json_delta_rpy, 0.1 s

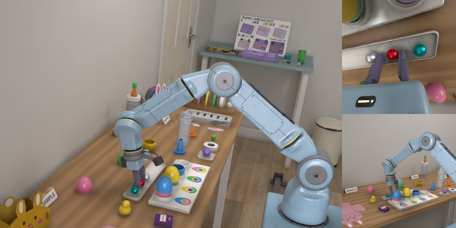R 593 139 23, -24 1 -97, 4 100 0, 34. Base. Camera 210 1391 750, 22 -91 -34, -96 -27 10

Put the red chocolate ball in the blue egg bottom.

{"arm": {"grip": 0.33}}
